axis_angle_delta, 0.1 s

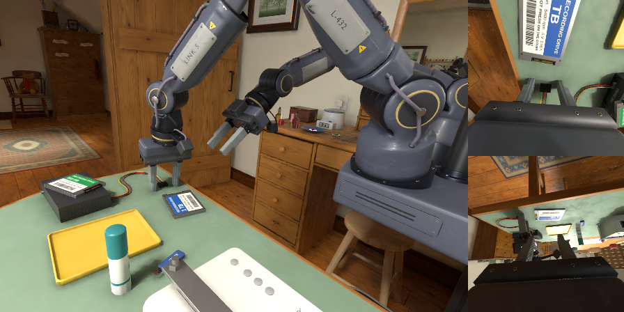R 330 411 122, 0 74 -67, -100 0 0, 46. L 412 516 14, 17 -1 -98, 4 100 0, 46. Camera -132 727 294, 74 -58 -33, -60 -80 7

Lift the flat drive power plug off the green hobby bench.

right position: 0.0 0.0 0.0
left position: -0.1 0.0 0.0; rotation: 0.12 0.18 -0.98 0.2; gripper: 0.6
